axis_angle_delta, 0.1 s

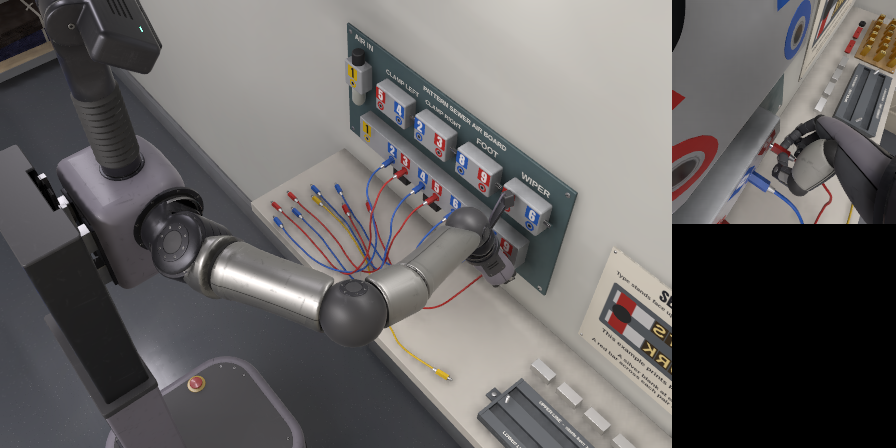R 545 -359 145, 47 51 -72, 6 -83 -55, 0, tips 12 34 89, 15 50 93, 5 38 52, -8 36 47. Base. Camera -155 -865 1269, 36 52 -77, 80 -60 -4

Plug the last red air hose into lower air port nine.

position: 1.0 0.4 0.6; rotation: -0.98 -0.19 0.00 9.4; thumb: 0.8 2.3 -2.1; index: 0.8 -2.9 -2.7; middle: 0.0 0.0 0.0; ring: 0.0 0.0 -0.1
base: 0.0 0.0 0.0
